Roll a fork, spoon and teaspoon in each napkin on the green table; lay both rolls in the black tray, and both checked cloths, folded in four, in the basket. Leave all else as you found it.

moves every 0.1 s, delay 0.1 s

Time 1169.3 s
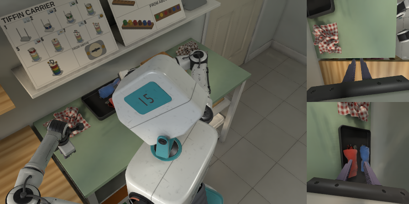C548 R458761508461581545461442571045e557697494 L406762408482597519566526430018e415684321

R497501496499500499500
R494502489499499498496
R489503481498498496500e480492500
R485503474497497495493e473490499
R482504469496497494500e468491498
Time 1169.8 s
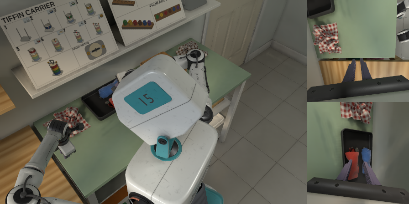C548 R456762504463583542458445572045e552696494 L406762408482597519566526430018e415684321

R481505466495496494497e466492496
R481505466495496494500
R481504466496496494500
R481505467496497494500
R480506470496497494497
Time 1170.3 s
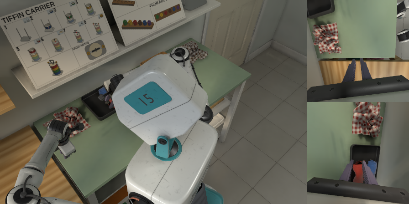C548 R446764486471590533447456573035e534691491 L406762408482597519566526430018e415684321

R480508474496497495500
R481510478496498496500
R481512482496498496500
R480513485496498496500
R480513486496499497500
